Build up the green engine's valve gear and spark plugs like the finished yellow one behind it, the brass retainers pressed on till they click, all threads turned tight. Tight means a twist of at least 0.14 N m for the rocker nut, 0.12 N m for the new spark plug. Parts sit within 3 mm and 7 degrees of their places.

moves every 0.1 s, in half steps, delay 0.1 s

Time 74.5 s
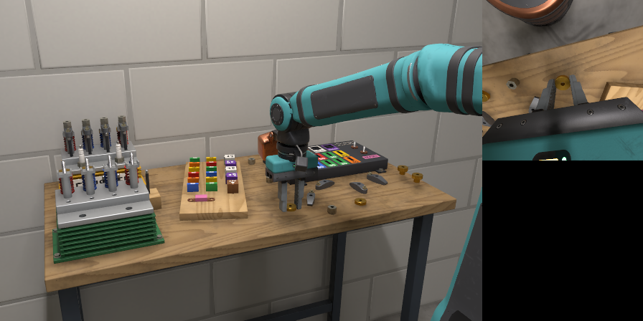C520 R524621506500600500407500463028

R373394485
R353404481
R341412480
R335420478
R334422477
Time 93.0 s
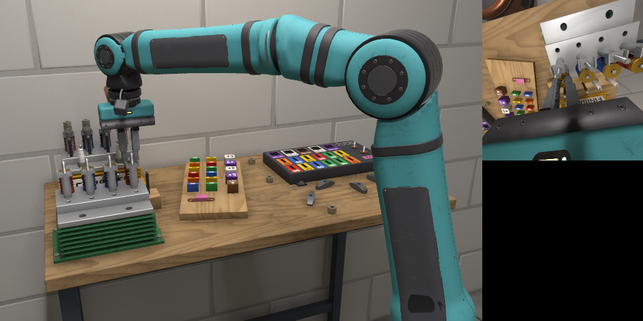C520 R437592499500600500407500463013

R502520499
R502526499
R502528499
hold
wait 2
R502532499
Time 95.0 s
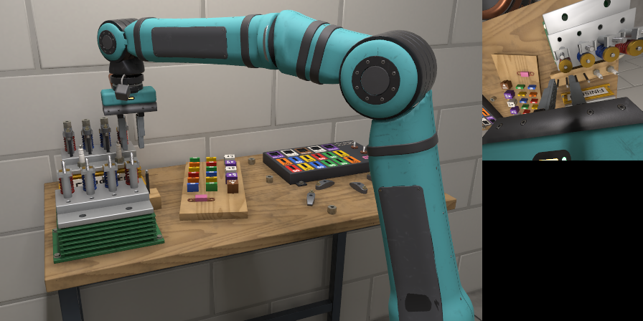C520 R438587506500600500405500468024

R518578601500516500500
R513576575
R509564547502508501500
R506542523
hold
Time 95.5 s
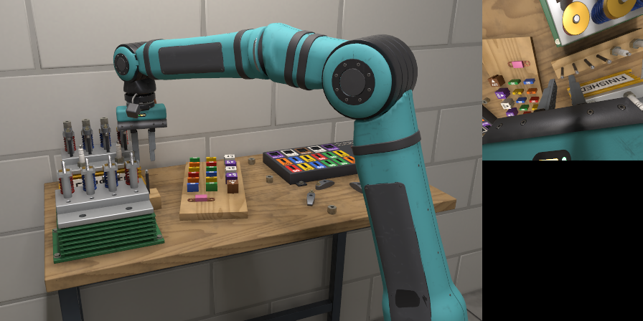C520 R440602523500600500403500476024

hold
hold
hold
hold
R502516499
R502536499
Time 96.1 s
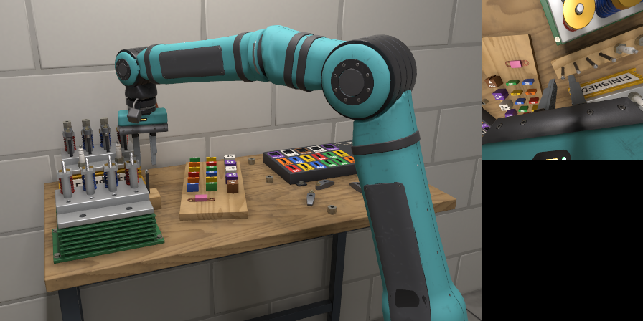C520 R440603523500600500403500476024

R502548499
R502546499
R502530499
hold
hold
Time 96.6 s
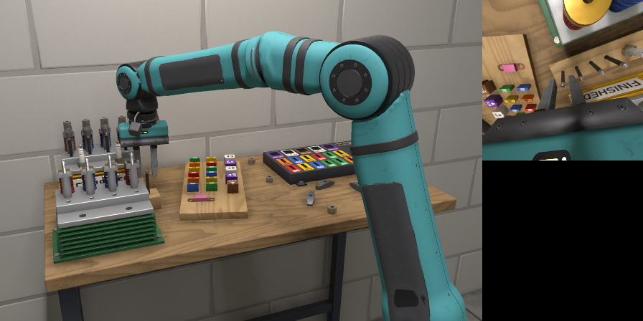C520 R440611523500600500403500476024

R502500501
R502498501500500500476
hold
hold
hold
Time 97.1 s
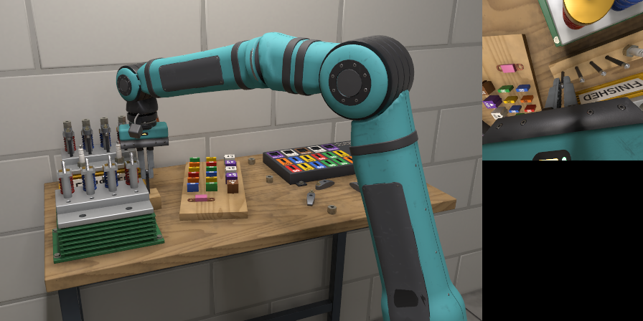C520 R440612523500600500403500476006

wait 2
R502476499
R502450499
R502408499
R501376496
R494356484500498500500
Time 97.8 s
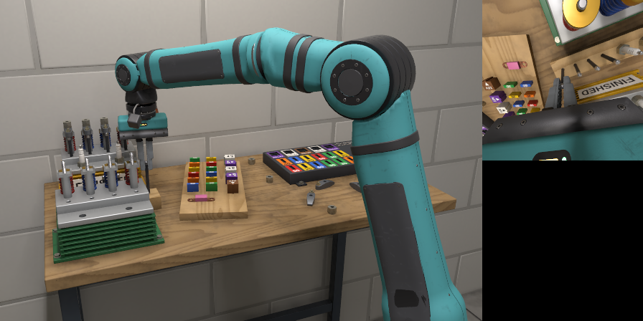C520 R440604523500600500403500476006

R481354465
R463362435500494500500
R446374409500492500500
R432390386500490500500
R422404370499490502500
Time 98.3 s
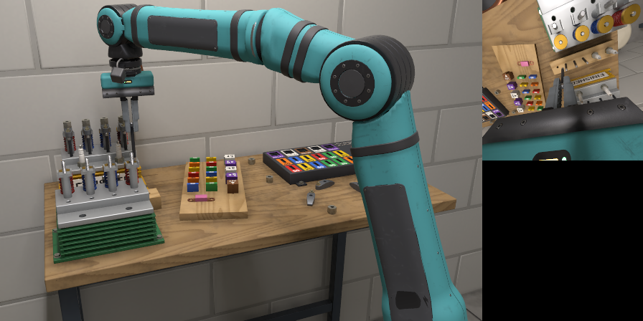C520 R434577513500600501404500473006

R416418362498490501500
R415432358498490501500
R418454363498490499500
R424478371498490499500
R437514396500492500500
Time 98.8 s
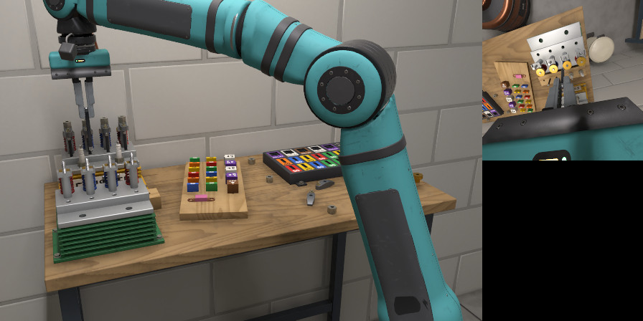C520 R417564487500600501406501467006

R455546422499494502500
R474580453
R488600476
R497598489
R501580496
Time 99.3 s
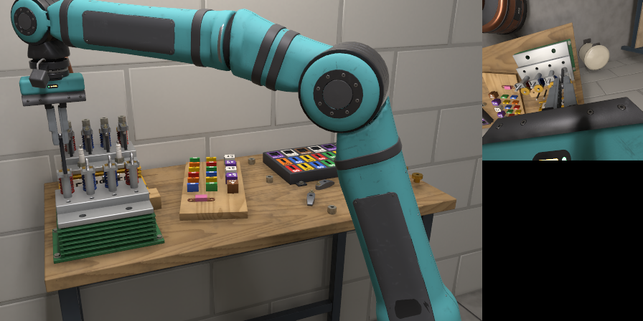C520 R409576475500600500407500464006

R502548499
R504524499
hold
hold
hold
